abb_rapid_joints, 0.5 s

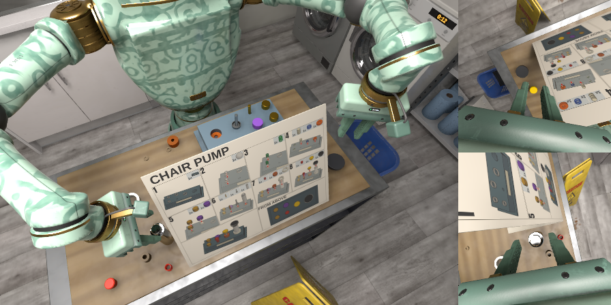R joints 105 48 -98 80 142 -92 -33, 559 -248 164, 0 37 -93, 100 0 0, 51. L joints 105 33 -77 73 142 -136 58, 571 233 255, 0 -1 -100, -55 -84 1, 24. Torso joints 320. Base. Camera 754 -124 729, -45 17 -87, 40 91 -3
T_ROB_R: MoveAbsJ [105.0,47.5,-98.1,79.9,141.5,-92.0,-33.4], vmax, fine, tool0;
T_ROB_R: g_MoveTo 51.5;
T_ROB_L: MoveAbsJ [104.5,33.3,-77.4,72.8,142.4,-136.4,58.3], vmax, fine, tool0;
T_ROB_L: g_MoveTo 23.6;
Set_torso [319.8];
Set_base [0.0,0.0,0.0];

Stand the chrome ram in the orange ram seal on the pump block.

T_ROB_R: MoveAbsJ [100.5,47.6,-97.7,80.4,137.3,-87.5,-35.7], vmax, fine, tool0;
Set_base [0.0,-0.1,0.0];
